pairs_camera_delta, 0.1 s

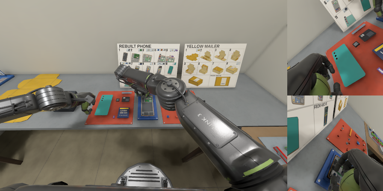R -2 8 643, 2 73 69, 100 -3 0, 4, tips 18 32 107, 19 59 108, 7 43 69, -10 41 61, -22 40 55. L -278 68 520, 0 69 73, 2 73 -69, 13, tips 17 -27 107, 17 -67 108, 6 -43 74, -10 -40 66, -21 -39 60. Base. Camera 487, 0 -69 -73

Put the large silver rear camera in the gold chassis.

R: position x=+0 y=+3 z=+2 grip=-4 thumb thumb_x=+0 thumb_y=+2 thumb_z=-1 index index_x=+1 index_y=-4 index_z=-2 middle middle_x=+0 middle_y=+0 middle_z=+0 ring ring_x=+0 ring_y=+0 ring_z=+0 little little_x=+0 little_y=+0 little_z=+0 | L: position x=+0 y=+0 z=+0 grip=+1 thumb thumb_x=+0 thumb_y=+0 thumb_z=+0 index index_x=+1 index_y=+0 index_z=+0 middle middle_x=+0 middle_y=+0 middle_z=+0 ring ring_x=+0 ring_y=+0 ring_z=+0 little little_x=+0 little_y=+0 little_z=+0 | base forward=+0 left=+0 turn_left=+0.0
